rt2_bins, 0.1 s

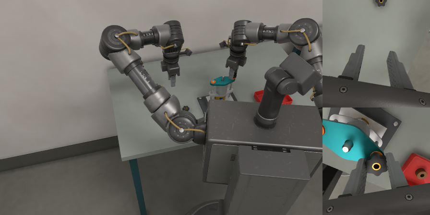R 529 50 198, 0 0 -100, 88 -47 0, 32. L 423 335 233, 0 0 -100, -94 -35 0, 38. Base. Camera -578 223 1172, 66 11 -74, 12 -99 -4

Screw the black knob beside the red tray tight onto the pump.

0 128 128 128 128 128 167 203 128 128 128 128 128 128 168 128 128 128
